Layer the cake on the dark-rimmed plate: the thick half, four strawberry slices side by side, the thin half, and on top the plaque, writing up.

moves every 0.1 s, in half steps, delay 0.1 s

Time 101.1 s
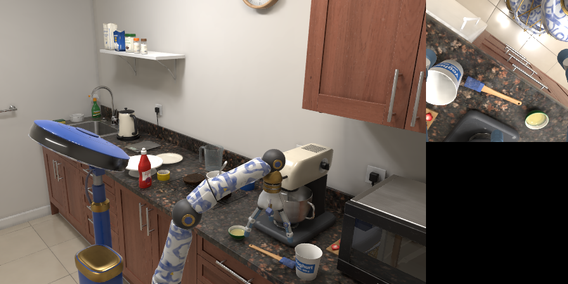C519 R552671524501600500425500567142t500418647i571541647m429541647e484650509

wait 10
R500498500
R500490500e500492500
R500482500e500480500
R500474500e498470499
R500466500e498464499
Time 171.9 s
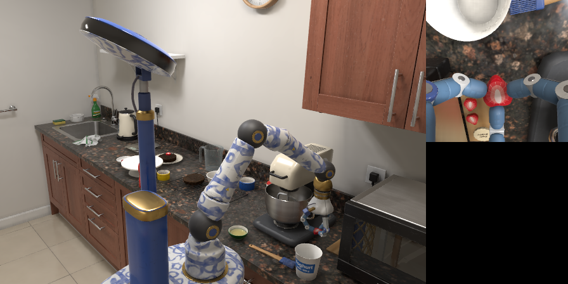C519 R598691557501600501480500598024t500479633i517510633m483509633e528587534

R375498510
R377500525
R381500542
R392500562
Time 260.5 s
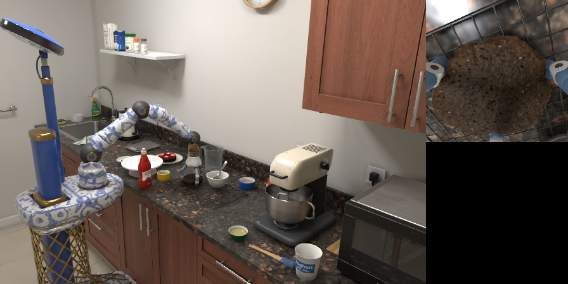C519 R474717731500600500599500487102t500435646i550529646m451527646e407613712

R499506502500500500500
hold
R501504502i498499500m502500500
R501500502t500505500i501500500m499502500
R501496502i502501500m497503500
R502494501t500507500i501500500m499502500
R500492500t500507501
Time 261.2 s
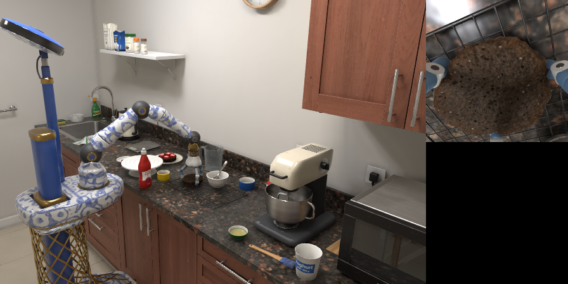C519 R474717731500600500599500487104t500437646i551530646m449529646e407612712

R500490500t500507501i499499500
R500492500m500499501
R500492500
R500494500i498499500
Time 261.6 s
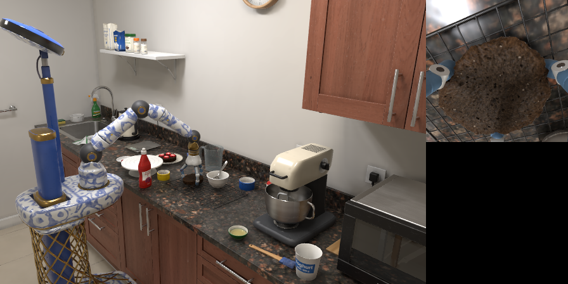C519 R474715731500600500599500487101t500443647i551530646m449530647e406612712

R500494500t500501500m501499500
R500486500i497498500m502498500
R500474500
R500458500m502498500
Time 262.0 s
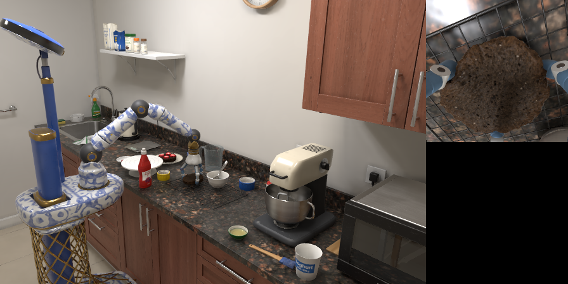C519 R474713731500600500599500487100t500443647i550529646m449529647e405610712

R496448505m503499500
R482446535
R463452567m502499500
R451460590
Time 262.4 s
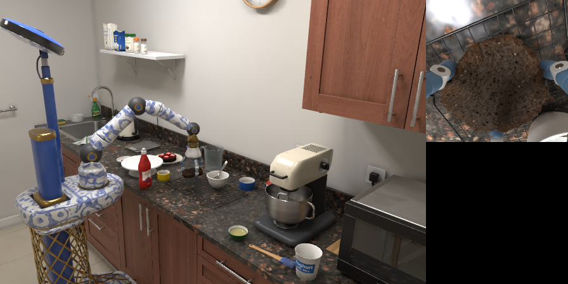C519 R472702736500600500599500487098t500443647i549529646m450529647e400606713

R444466601
R442474606m501499500
R441478610
R439484610
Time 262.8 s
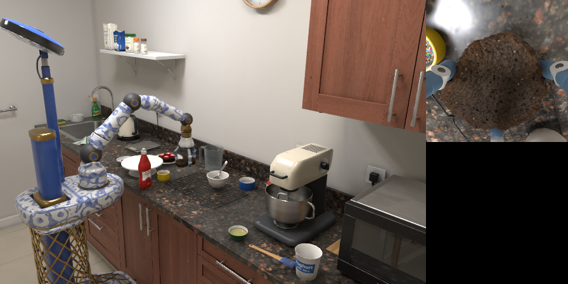C519 R459695758500600500599500487098t500443647i549529646m450529647e392604722

R439488610e479510540
R439492610e482516543
R441496610500500500500e483522547
R440498612
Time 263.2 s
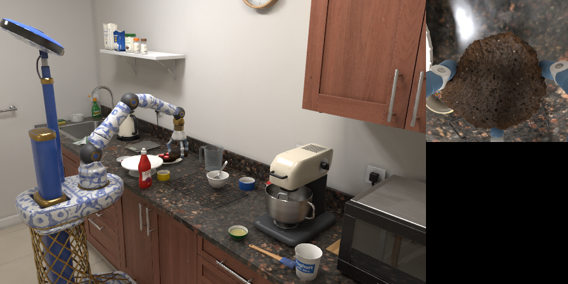C519 R445693782500600500599500487098t500443647i549529646m450529647e387607732

R441502610
R439508610
R442514606
R450522594
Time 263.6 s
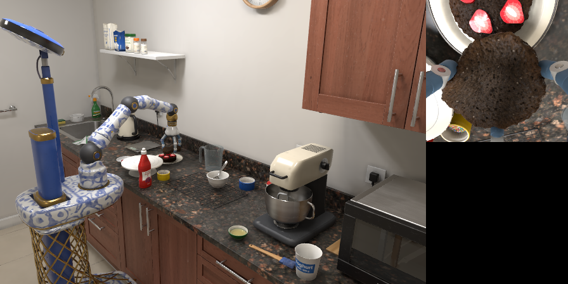C519 R432694807500600499599500487098t500443647i549529646m450529647e384617745

R459526576
R472522550
R484516529
R494508513
